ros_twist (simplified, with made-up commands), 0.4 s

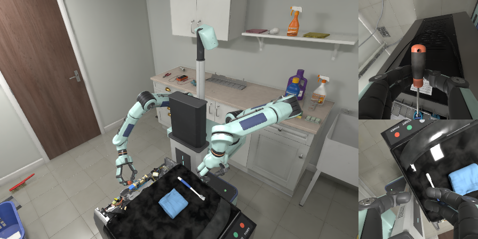R -388 -348 1091, 0 16 -99, -87 49 8, 31, tips 0 -28 159, 15 26 160, -15 25 160. L -583 174 830, -35 -61 -72, 94 -18 -30, 23, tips 0 23 176, 15 -22 177, -15 -22 178. Camera -961 -733 1869, 59 60 -54, 69 -73 -6

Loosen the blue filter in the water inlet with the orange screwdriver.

right_twist: {linear: {x: 0.000, y: 0.000, z: 0.000}, angular: {x: 0.00, y: 0.00, z: 0.00}}
right_gripper: {position: 0.030}
right_thumb: {thumb_x: 0.000, thumb_y: 0.000, thumb_z: 0.000}
right_index: {index_x: 0.000, index_y: 0.000, index_z: 0.000}
right_middle: {middle_x: 0.000, middle_y: 0.000, middle_z: 0.000}
left_twist: {linear: {x: -0.001, y: 0.004, z: -0.006}, angular: {x: 0.00, y: 0.00, z: 0.00}}
left_gripper: {position: 0.008}
left_thumb: {thumb_x: 0.000, thumb_y: 0.000, thumb_z: 0.000}
left_index: {index_x: 0.000, index_y: 0.000, index_z: 0.000}
left_middle: {middle_x: 0.000, middle_y: 0.000, middle_z: 0.000}
